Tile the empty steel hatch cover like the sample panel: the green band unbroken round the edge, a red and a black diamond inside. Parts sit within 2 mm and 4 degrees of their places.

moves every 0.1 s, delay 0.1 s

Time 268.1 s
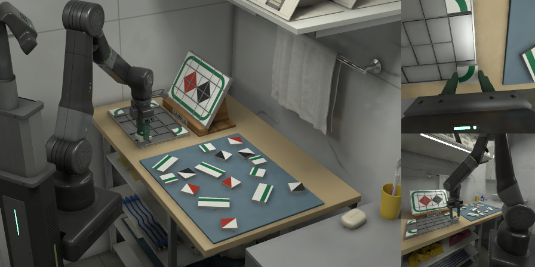C531 R452802751500600500549500413047e415672706

R500501500500500500500
hold
R500499500
R500500499
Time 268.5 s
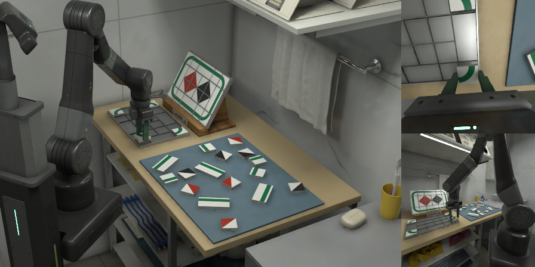C531 R452803752500600500550500413047e415673707

R501503499
R501506499
R501507499
R500507499
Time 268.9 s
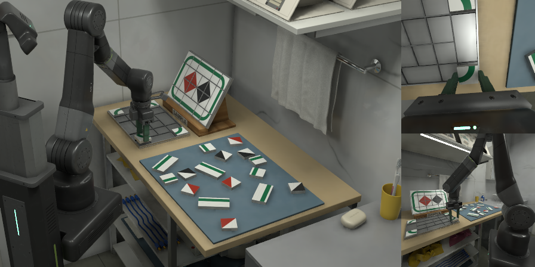C531 R452805752500600500550500413047e416673709

R500506499
R499504500
R500503500
R500502499
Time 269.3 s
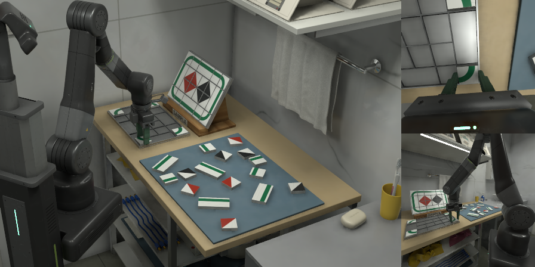C531 R452808752500600500550500413047e417674711

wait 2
R500500500500500500540
R500500500500500500540
R499500500500500500540
R499500500500499500540
